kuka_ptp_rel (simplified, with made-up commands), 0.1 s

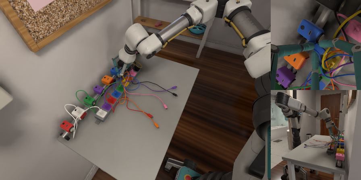R joints 117 57 -124 118 68 -59 -112, 669 -275 82, 44 0 -90, -90 1 -44, 11, tips 0 -9 198, 14 6 199, -11 5 199. Torso joints 276. Base. Camera 277 201 681, 32 -53 -79, -88 -47 -4

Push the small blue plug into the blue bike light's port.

PTP_REL {A1 0.50, A2 -0.03, A3 0.38, A4 -0.01, A5 0.77, A6 -0.51, A7 -0.38}
GRIP(0.0)
